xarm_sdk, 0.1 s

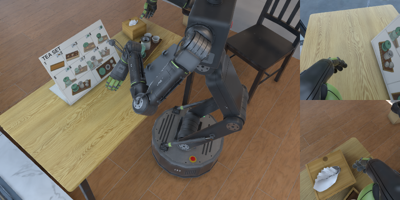R 469 -376 147, 28 52 -81, 14 -85 -50, 96, tips 15 -20 118, 21 115 118, 4 117 118, -13 120 114, -28 113 96. L 442 166 141, 40 -34 -85, -14 -94 31, 96, tips 15 21 117, 21 -116 117, 4 -118 118, -12 -120 114, -28 -116 93. Base. Camera -33 1028 1158, 19 -59 -78, -95 -32 1
right.set_servo_cartesian([469.2, -376.4, 146.9, -148.0, -18.1, -1.7])
right.set_gripper_position(850)
right.move_thumb(15.4, -19.8, 117.7)
right.move_index(21.1, 115.1, 117.8)
right.move_middle(4.2, 116.7, 118.1)
right.move_ring(-12.6, 119.6, 113.6)
right.move_little(-27.5, 113.1, 95.7)
left.set_servo_cartesian([442.5, 166.4, 140.6, 159.8, -25.1, 0.4])
left.set_gripper_position(850)
left.move_thumb(15.3, 21.5, 117.0)
left.move_index(21.1, -116.2, 116.8)
left.move_middle(4.4, -118.2, 118.0)
left.move_ring(-12.2, -119.7, 113.9)
left.move_little(-28.2, -116.0, 93.3)
base.move(0.0, 0.0, 0.0)

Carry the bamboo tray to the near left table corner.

right.set_servo_cartesian([440.6, -372.2, 144.8, -143.1, -11.2, -7.5])
right.move_thumb(15.2, -24.9, 115.4)
right.move_index(21.2, 118.2, 116.6)
right.move_middle(4.2, 118.6, 117.4)
right.move_ring(-12.7, 119.0, 114.0)
right.move_little(-28.3, 115.6, 92.8)
left.set_servo_cartesian([443.0, 114.3, 137.6, 156.0, -20.4, -0.1])
left.move_thumb(15.3, 24.4, 115.7)
left.move_index(21.1, -118.2, 115.7)
left.move_middle(4.4, -119.4, 117.7)
left.move_ring(-12.3, -119.5, 114.3)
left.move_little(-27.9, -116.1, 93.4)
